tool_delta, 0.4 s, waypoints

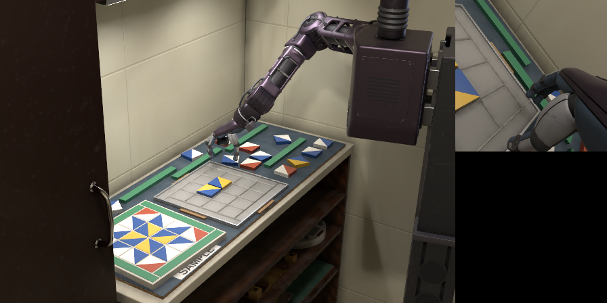R -4 868 1800, -1 100 1, -96 -2 26, 55, tips 13 5 105, 20 73 105, 5 73 105, -8 34 55, -18 33 50. Base. Camera 933, 0 43 90, 100 -1 0

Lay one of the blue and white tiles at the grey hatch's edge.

R434498513500501483500t500500500i500500500m500499500r500500499l500500500 B500500500
